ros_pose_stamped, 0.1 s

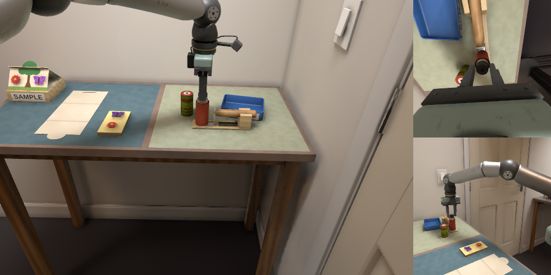R 526 -501 111, 0 0 -100, -100 3 0, 35. Base. Camera -255 -507 466, 84 -1 -55, 1 -100 4
pose: {position: {x: 0.5261, y: -0.5009, z: 0.1108}, orientation: {x: -0.698, y: 0.716, z: -0.001, w: 0.001}}
gripper: {position: 0.0348}
base: {forward: 0.0000, left: 0.0000, turn_left: 0.000}

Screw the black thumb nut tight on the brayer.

pose: {position: {x: 0.5263, y: -0.5008, z: 0.1106}, orientation: {x: -0.846, y: 0.533, z: -0.001, w: 0.002}}
base: {forward: -0.0001, left: 0.0000, turn_left: 0.000}
